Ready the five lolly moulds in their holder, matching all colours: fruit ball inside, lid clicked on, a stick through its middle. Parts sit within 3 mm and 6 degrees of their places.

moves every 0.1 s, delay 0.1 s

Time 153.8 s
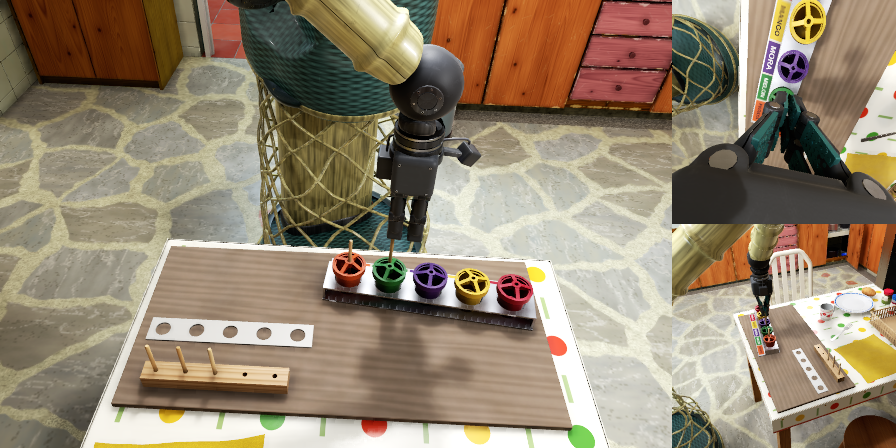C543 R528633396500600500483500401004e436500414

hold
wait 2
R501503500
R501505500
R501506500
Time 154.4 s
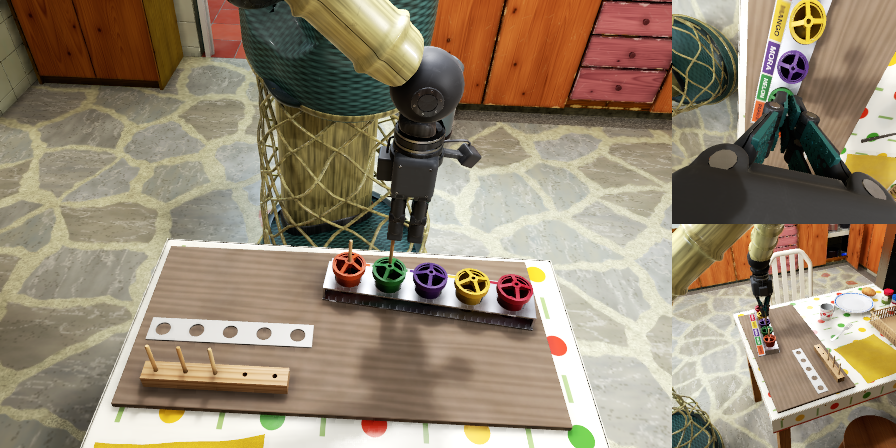C543 R528634396500600500483500401004e437500414

R500508500
R500513500
R500518500
R501518500e507509492
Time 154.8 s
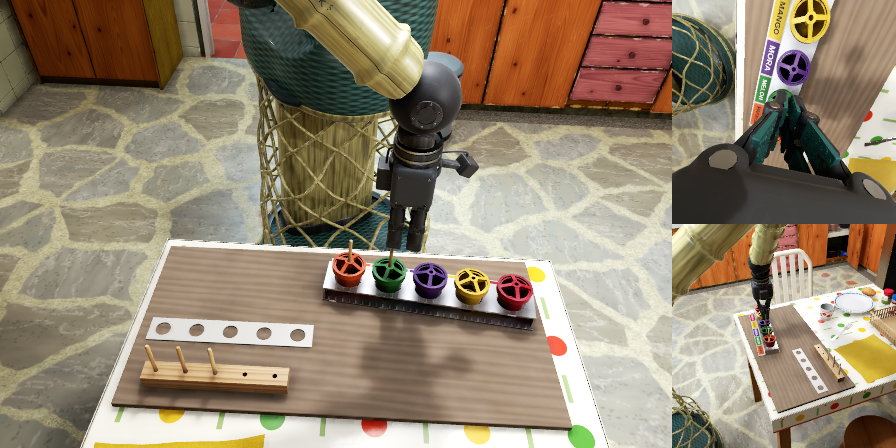C543 R528640396500600500483500401004e440502412

R501516500
R500510500
R500505501
hold
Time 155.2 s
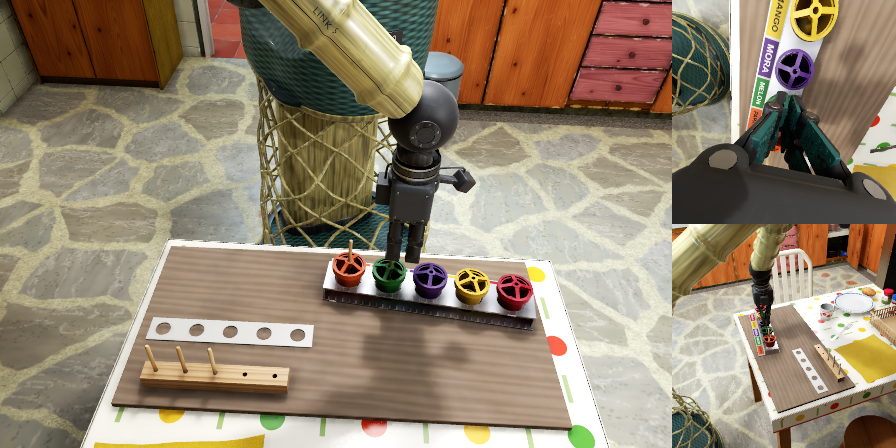C543 R528644396500600500483500401004e442504410

R500502500
hold
hold
R500501500500500500511
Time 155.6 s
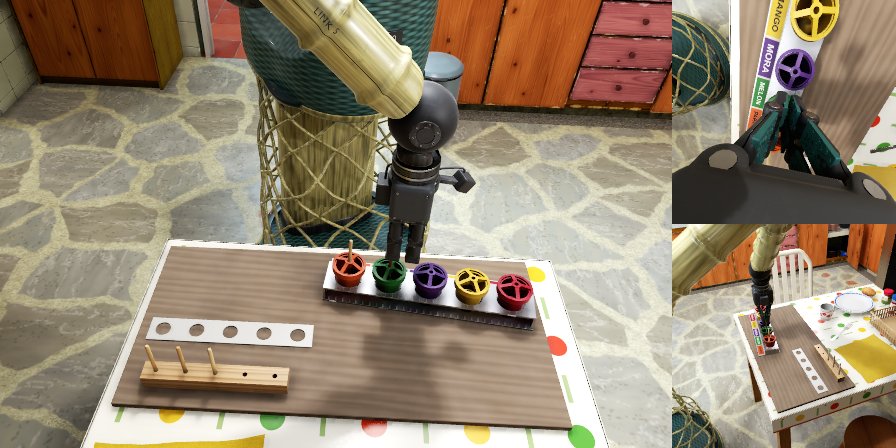C543 R528644396500600500483500401004e442504410

hold
hold
hold
hold
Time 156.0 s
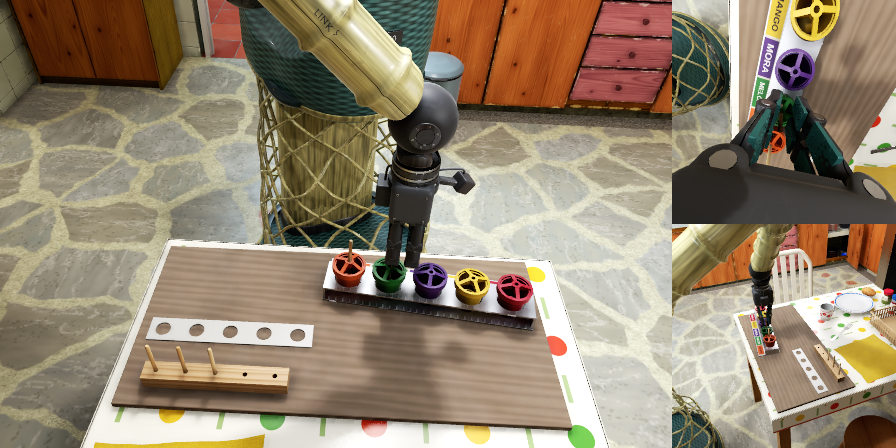C543 R528645396500600500483500401017e442504410

hold
R500493500
R499483500
R495472498e480491511
R490466494e471492513
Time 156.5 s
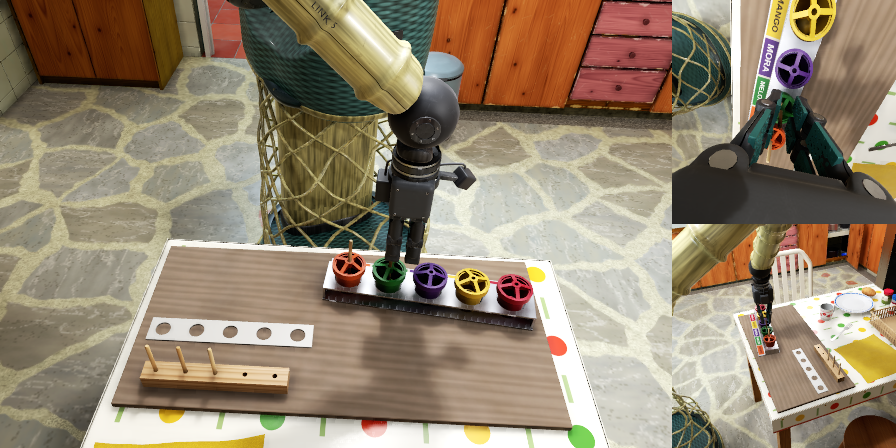C543 R527640395500600500483500401017e437501413

R480476486
R470491480500500500505
R464501475e464510506
R460505473e463515504
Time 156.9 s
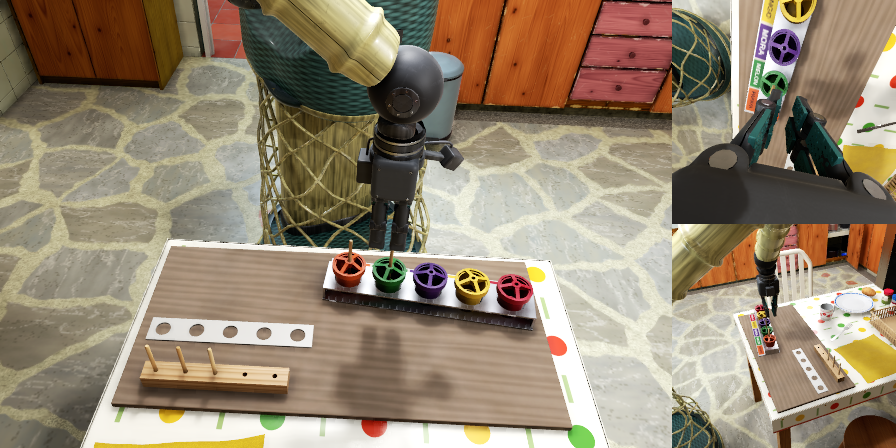C543 R517631389500600500483500401022e422503417

R459506473e464515505
R459506473e467514507
R459506473e469514507
R459506473e470515507
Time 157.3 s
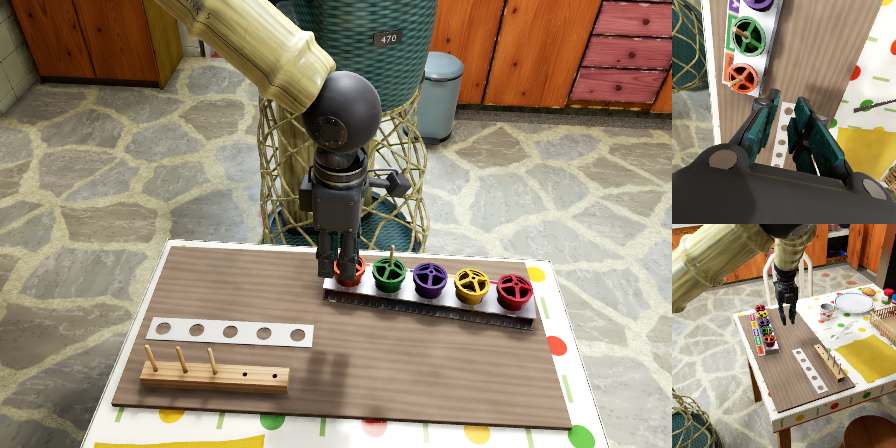C543 R498634377501600500483500401022e406510420

R459506472e472515507
R459507473e474515507
R460507473e476515507
R461508474e479516506
